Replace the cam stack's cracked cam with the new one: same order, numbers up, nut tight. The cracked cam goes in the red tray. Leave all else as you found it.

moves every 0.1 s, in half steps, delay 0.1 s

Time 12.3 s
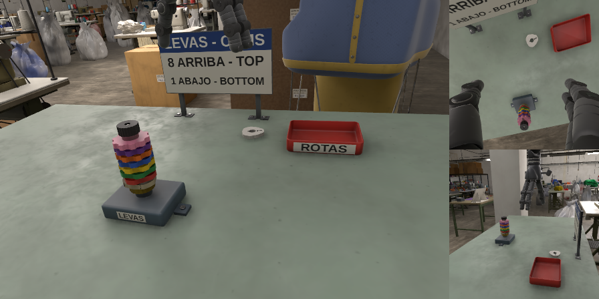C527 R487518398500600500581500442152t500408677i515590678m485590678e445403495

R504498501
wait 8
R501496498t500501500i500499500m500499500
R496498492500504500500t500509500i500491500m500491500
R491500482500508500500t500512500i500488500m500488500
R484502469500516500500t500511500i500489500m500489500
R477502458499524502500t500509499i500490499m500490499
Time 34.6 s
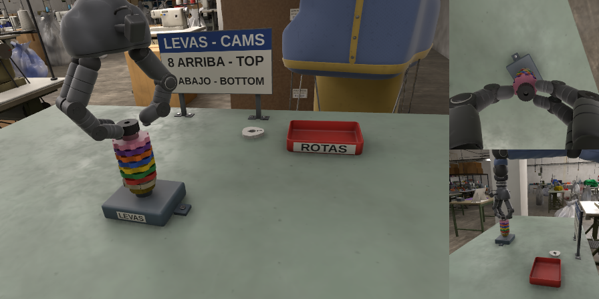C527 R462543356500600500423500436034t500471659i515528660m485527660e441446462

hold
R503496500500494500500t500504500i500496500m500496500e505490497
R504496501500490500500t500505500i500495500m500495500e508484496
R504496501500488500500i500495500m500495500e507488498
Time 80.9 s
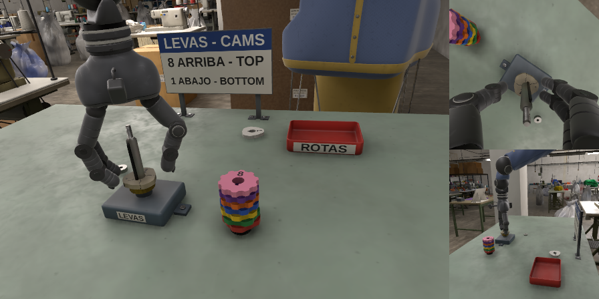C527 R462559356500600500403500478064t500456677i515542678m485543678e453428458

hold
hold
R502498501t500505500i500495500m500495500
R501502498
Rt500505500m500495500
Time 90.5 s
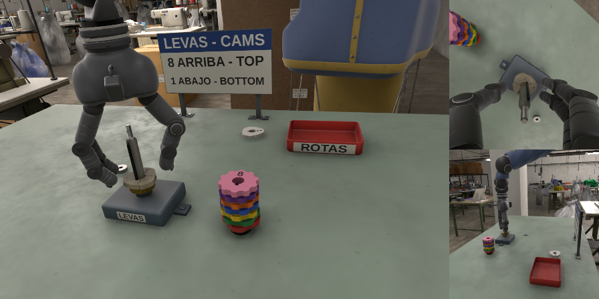C527 R461558355500600500403500478064t500456676i515542678m485542678e453428458

R503510500
hold
hold
R503498503t500501500i500499500m500499500
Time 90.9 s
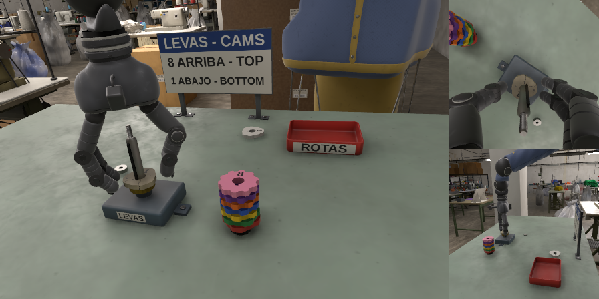C527 R461561355500600500403500478064t500456676i515542678m485542678e452429457

R504500501t500505500i500495500m500495500
R504502501
Rt500505500i500495500m500495500
Rt500505500i500495500m500495500
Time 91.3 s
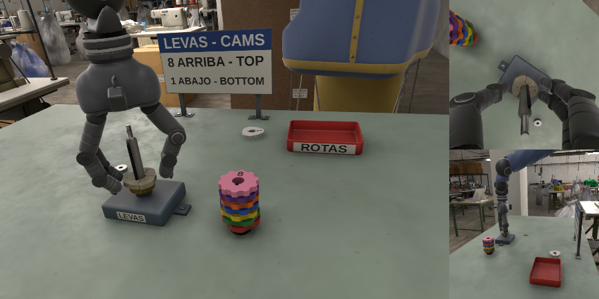C527 R461561355500600500403500478057t500460676i515539678m485539678e452430457

Rt500505500i500495500m500495500
Rt500505500i500495500m500495500
Rt500505500i500495500m500501500
Rt500505500i500495500m500501500
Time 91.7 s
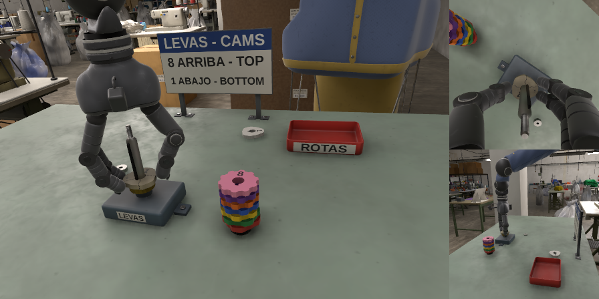C527 R461561355500600500403500478047t500465676i515533678m485535678e452430457

Rt500499500i500495500
Rt500502500i500498500m500498500
Rt500507498i500495498m500494499
Rt500513496i500492497m500490498
Rt500513496i500491497m500490498
Rt500513497i500490498m500490498
hold
Ri500491498
hold
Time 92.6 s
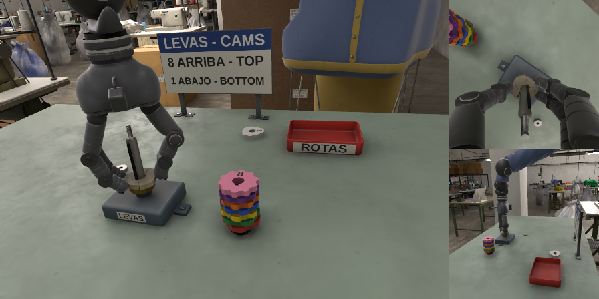C527 R461561355500600500403500478042t500468676i515530678m485534678e452430457

R502492501
R502488501
R503486500
R503484500
R503484500
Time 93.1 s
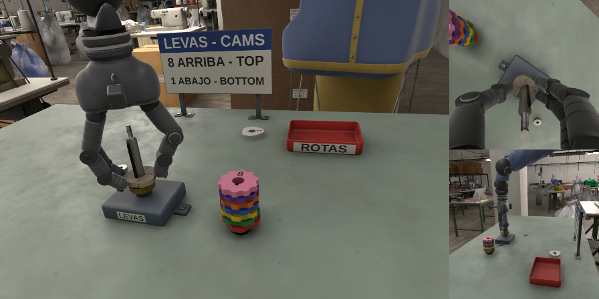C527 R461560355500600500403500478042t500467676i515530678m485534678e452429458

R502484501
R502488501
hold
R503494500
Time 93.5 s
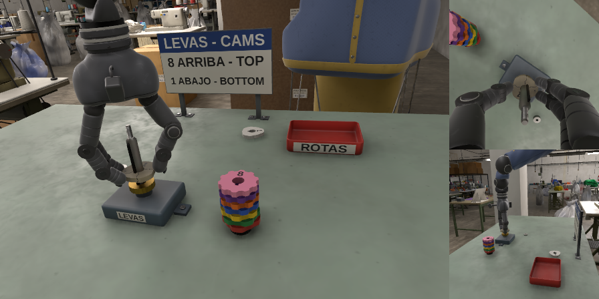C527 R461558355500600500403500478042t500467676i515530678m485534678e453428458

hold
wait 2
R502494501502496501500
R502492501502492501500
R503490500499490502500
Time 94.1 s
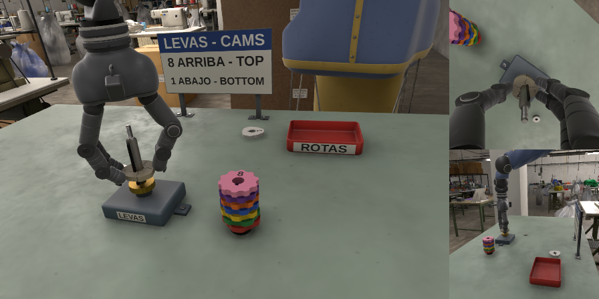C527 R461557355500600500403500476042t500467676i515530678m485534678e453427458

R502490501499492502500
R503488503500496500500
R503488500
R503488500
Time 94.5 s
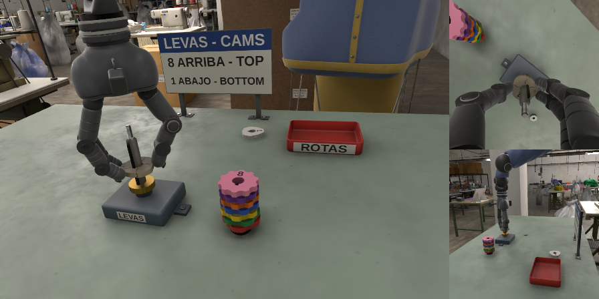C527 R461555355500600500404500471042t500467676i515530678m485534678e454426458

R503486500
R503486503
R503488503
R503492500
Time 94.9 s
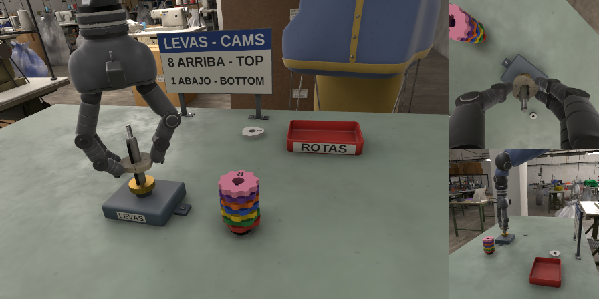C527 R461553356500600500404500471042t500467676i515530678m485534678e454425459

R503494500
hold
hold
R503488500
R503478500
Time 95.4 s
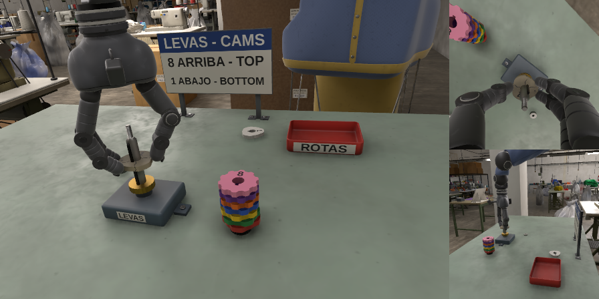C527 R461553355500600500404500471042t500467676i515530678m485534678e454424459

R503468500
R503464503
R502464501
R502462501
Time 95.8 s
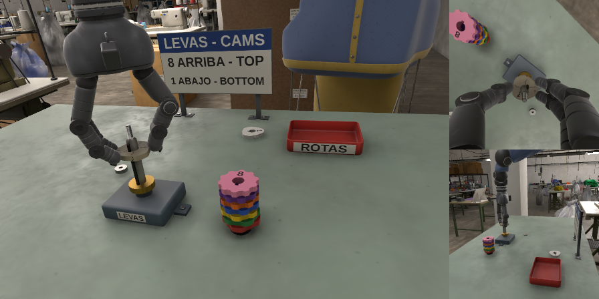C527 R461548355500600500404500471042t500468676i515530678m485534678e455421460

R503462500
R503462500
R503462500
R503460503
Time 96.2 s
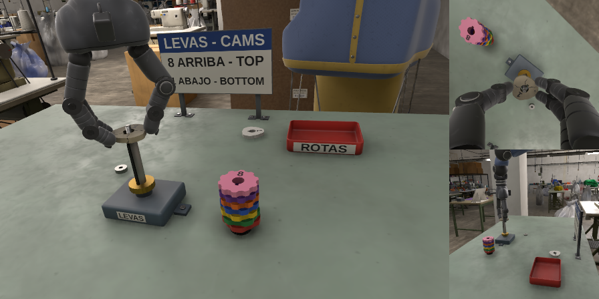C527 R461540355500600500404500471042t500468676i515530678m485534678e457417462

R506458502
R509458505
R520464511
R532472518
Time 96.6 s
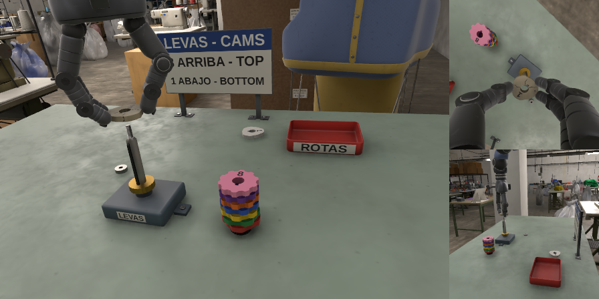C527 R462532356500600500404500471042t500468676i515530678m485534678e458413463

R545484524500504500500
R556492530500506500500
R568496537500508500500
R582496545501510498500
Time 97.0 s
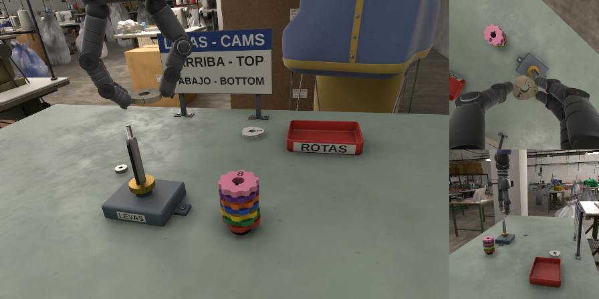C527 R470529360500600500404500473042t500468676i515530678m485534678e458409467

R591498553503514500500
R597498555503516500500e496492512
R600498555500516500500e497494510
R600496555501518498500e497498507
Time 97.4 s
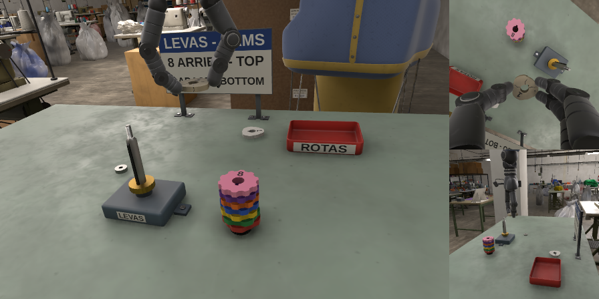C527 R488529371499600500401499483042t500468676i515530678m485534678e456407471

R600498555501520498500e497502503
R598498554501520498500e501500498
R600498555501520498500
R600496555501520498500
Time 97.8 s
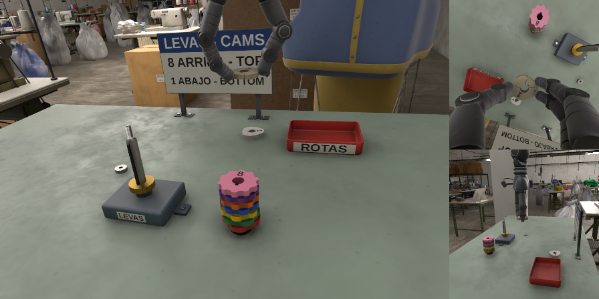C527 R509529383499600500400499497042t500468676i515530678m485534678e457406472

R598498554501518498500
R592502551501516498500
R589512549501516498500e513506477
R583524547501516498500e515510471
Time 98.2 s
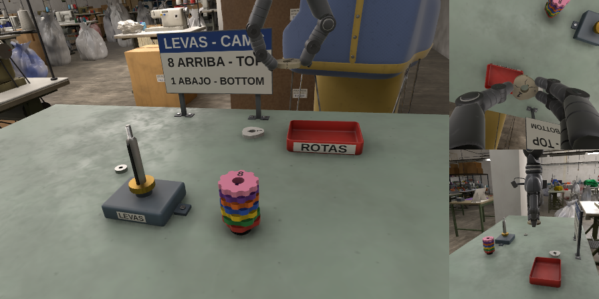C527 R529529394499600500401499510042t500468676i515530678m485534678e459405469

R573544541501514498500e513524462
R562560535501512498500e509538453
R545574524501510498500e505548453
R531580515501508498500
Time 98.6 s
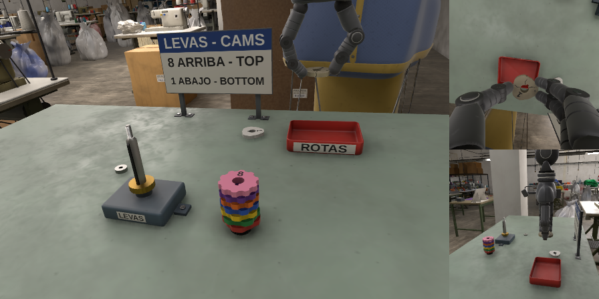C527 R544538403499600500402499521042t500468676i515530678m485534678e464409461

R517574508
R509560505500502500500
R505540504
R503524503
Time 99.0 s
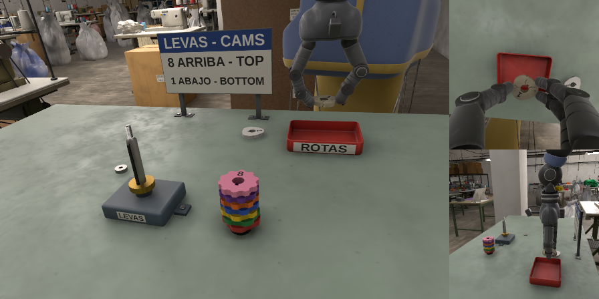C527 R548554405500600501403499525042t500468676i515530678m485534678e464419452

R502510501
hold
hold
R505506494498502499500
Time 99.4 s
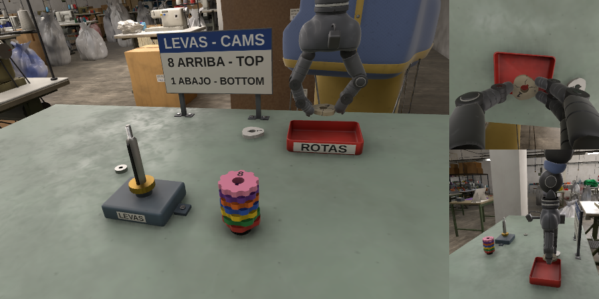C527 R549557405500600501403500525042t500468676i515530678m485534678e464422451

R508518486
R508530483500502500500
R510538485e513524474
R509542489499502502500e509528476
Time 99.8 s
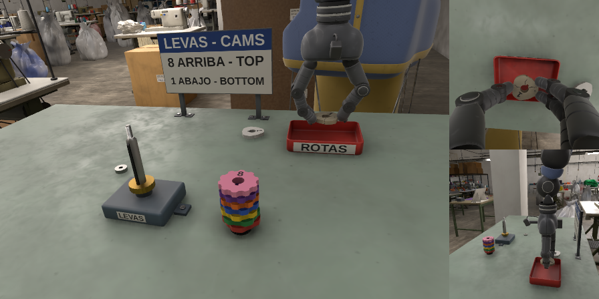C527 R549562402500600500404500526042t500468676i515530678m485534678e465425448

R505544497e501534480
R502536501e496530486
R502520501
R502508501
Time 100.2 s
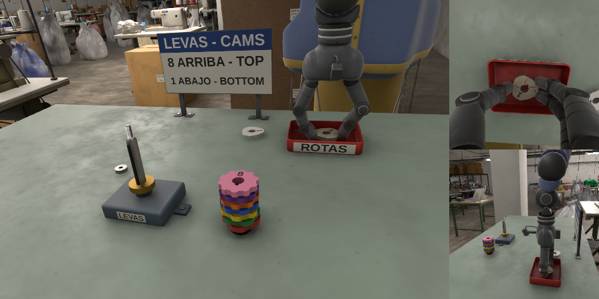C527 R550571401500600500404500527042t500468676i515530678m485534678e466431444

hold
hold
R504498501
hold
hold
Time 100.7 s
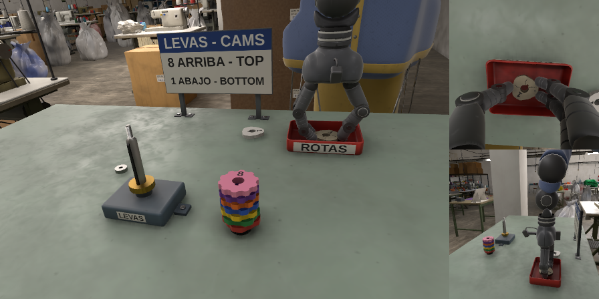C527 R550571401500600500404500527042t500468676i515530678m485534678e466432443

Rt500507498i500496499m500495499
R502496501t500501500i500499500m500499500
Rt500498500i500502500m500502500
R503494500t500497500i500503500m500503500
R503488500t500496500i500504500m500504500
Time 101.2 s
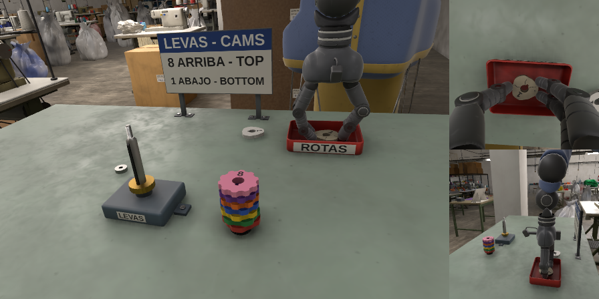C527 R550571401500600500404500527045t500466677i515531678m485536678e466431443

R503478500
R502464501t500497500i500504500m500501500
R503456500m500499500
R503460500i500503500
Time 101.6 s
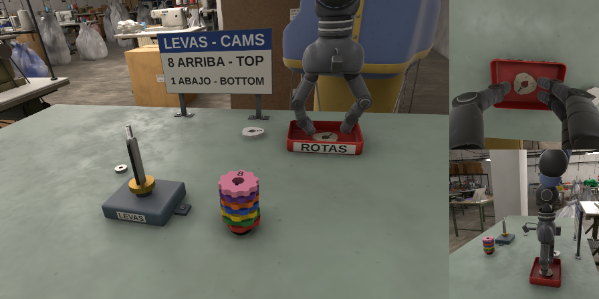C527 R550566401500600500404500527052t500462677i515535678m485538678e466429445

R503472500
R503486500
R503494500
hold
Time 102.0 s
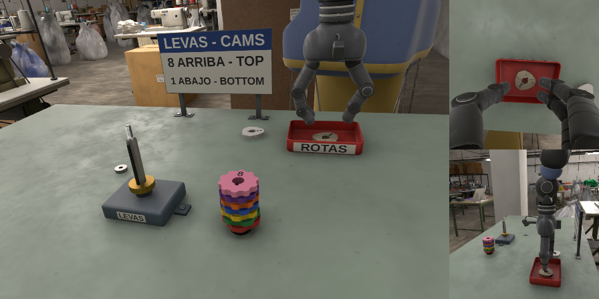C527 R550561401500600500404500527054t500461677i515537678m485537678e466425447

hold
Rt500497501i500503501m500503501
Rt500484504i500515503m500515503
Rt500465505i500531504m500531504
Rt500457501i500546500m500545500
Rt500464497i500535498
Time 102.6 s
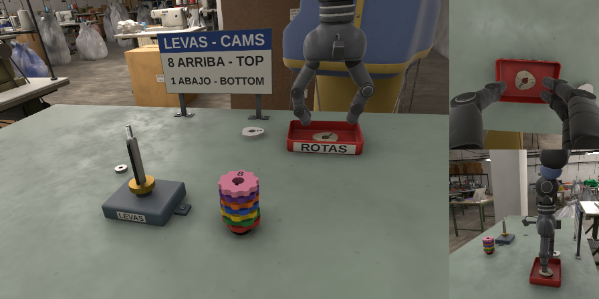C527 R550561401500600500404500527082t500446681i515551681m485551681e466425447

Rt500480496i500524496m500524496
Rt500487496i500511497m500511497
hold
Rt500496498
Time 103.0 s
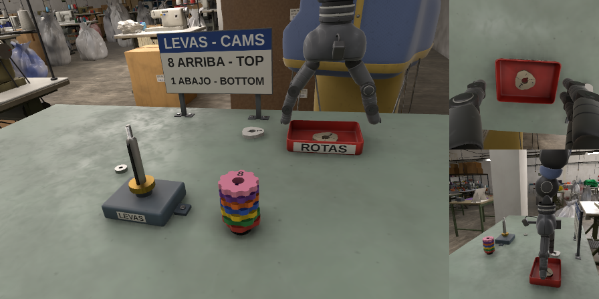C527 R550561401500600500404500527152t500411678i515588679m485588679e466425447

R497494500t500509500i500492500m500493500
R487490503t500513500i500488500m500489500
R475484506t500512500m500489500
R461480507500504500500t500509499i500490499m500490499e471488536
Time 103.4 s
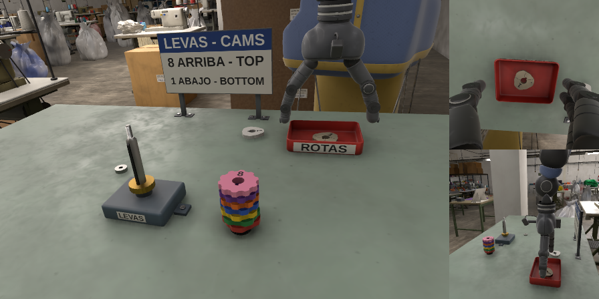C527 R549560401500600500404500527145t500415677i515583679m485583679e465424448

R452480508500510500500t500507499i500490499m500490499e463488542
R450482511500518500500t500506500i500489500m500489500e460494543
R449486515502526501500t500506500i500489500m500488500
R448490517502534501500t500507500i500488500m500488500
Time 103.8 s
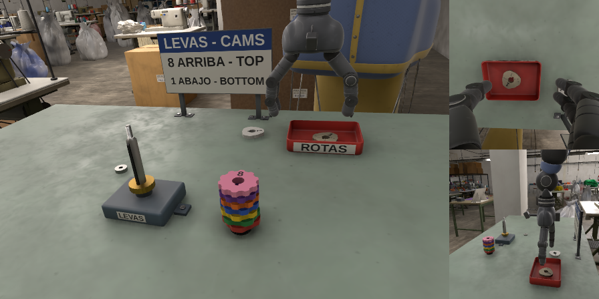C527 R539557403500600500406500534122t500425676i515570678m485570678e458422457

R449494518500538500500t500508500i500490500m500490500
R448496520500540500500t500508500i500495500m500495500
R448498520502542501500t500508500i500497500m500497500
R450498521502542501500i500499500m500499500e465508544
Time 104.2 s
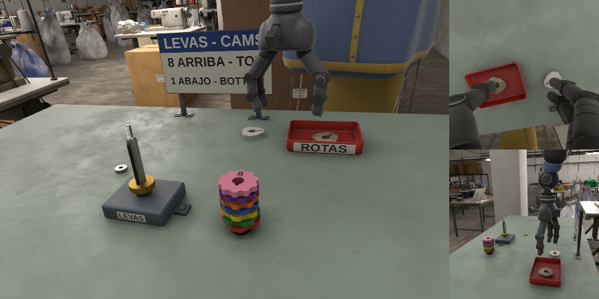C527 R527555407500600500419500558102t500434677i515558678m485558678e448423466

R450500521500540500500i500493500m500493500e465508546
R451504522499540502500t500501500i500499500m500499500
R457516522500536503500t500504500i500497500m500497500
R468530520502532501500t500503500i500502500m500502500
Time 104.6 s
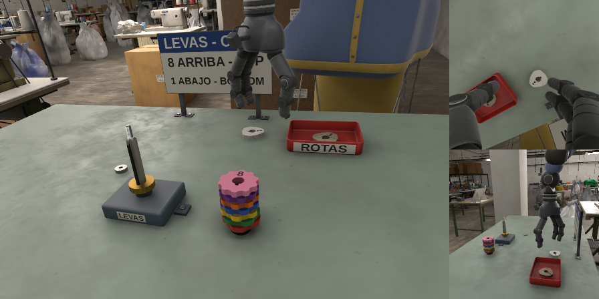C527 R515556412500600500440500580093t500439677i515555678m485554678e441425476

R482536516500524500500m500502500
R496532512500516500500
R502518507500508500500
hold
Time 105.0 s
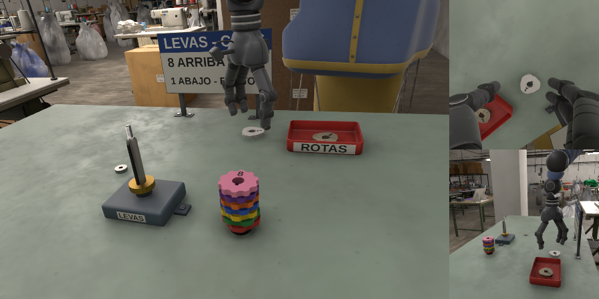C527 R510563415501600500456500590092t500442677i515556678m485556678e436431479

hold
R503498500
hold
hold
R503502503t500504500i500496500m500496500
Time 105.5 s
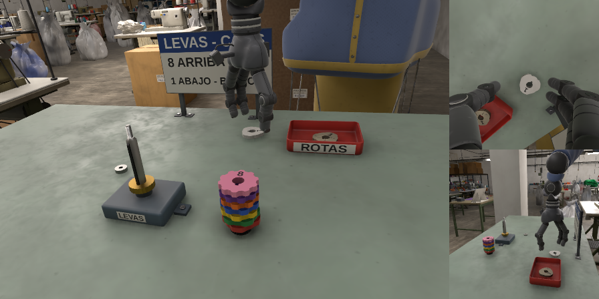C527 R510564415501600500457500590092t500442677i515556678m485556678e436432479

R503508505500502503500t500512498i500488497m500488497
R505510507i500488496m500488496
R505510507500500500500t500512493i500488491m500488491
R504510508t500507492
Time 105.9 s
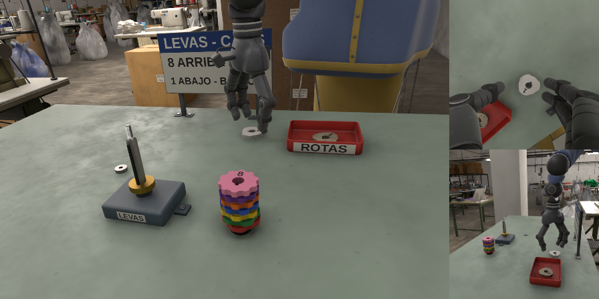C527 R511566416500600500458500591071t500452675i515545675m485545675e436433477

R502510507t500505493i500496493m500495493
R503510505500502500500t500503498i500499500m500499500
R505512507t500509499i500494499m500494499
R505512507t500501498i500499499m500500499e497506500
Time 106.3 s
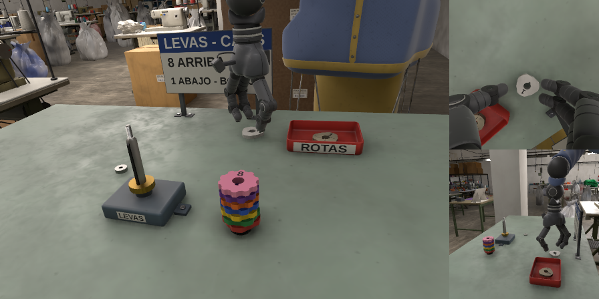C527 R511569418500600500458500591058t500459668i515540669m485540669e435435477

R503512505t500503501i500495498m500496498
R503512505t500495501i500502499m500502499
R503514505t500497498
R503516503t500498497
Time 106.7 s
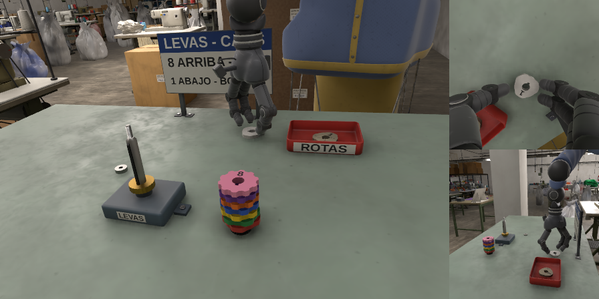C527 R511572419500600500458500591053t500461668i515537667m485537667e435436477

R502514501t500499498
R503508500
hold
hold
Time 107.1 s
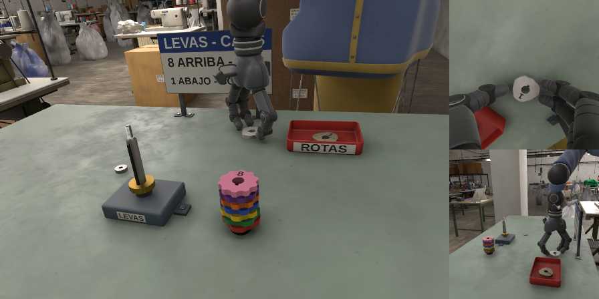C527 R511575419500600500458500591056t500460666i515538667m485538667e435439476

hold
R502502501t500504494i500496493m500496493
R502508501t500505493
R503508500i500496494m500496494
R503508500i500496498m500496498
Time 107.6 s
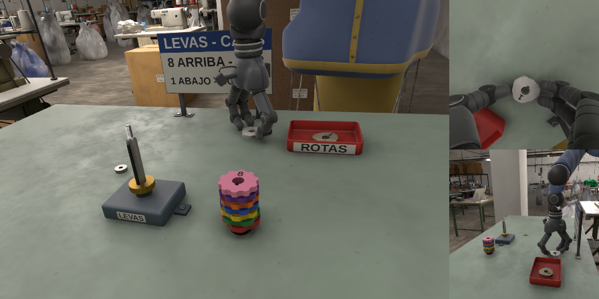C527 R511576419500600500458500591048t500464660i515534661m485534661e434440475

R503506500i500496499m500496499
Rt500501500i500495500m500495500
R502500501t500498504i500499500m500499500
Rt500501503
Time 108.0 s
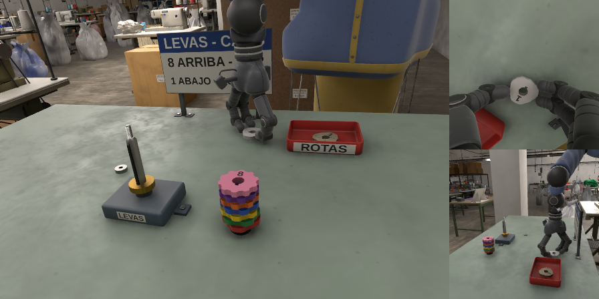C527 R511578419500600500458500591045t500464659i515531660m485531660e434441475

Rt500503501i500499499m500498499
R503500500t500505499i500498499
Rt500505498i500496499m500496499
Rt500505497
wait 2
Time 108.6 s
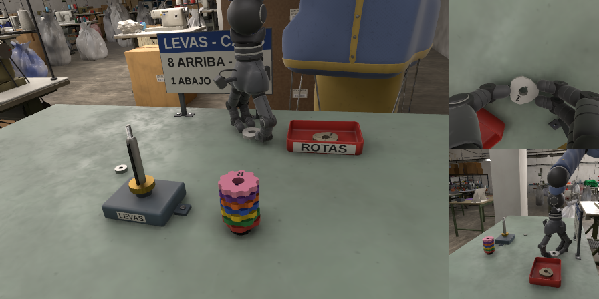C527 R511578419500600500458500591044t500465660i515531660m485531660e434441475

R502488501t500506498i500495499m500495499
R502474501
R503452500t500506497i500494498m500494498
R504430501500496500500t500508496i500492498m500492498e504454527
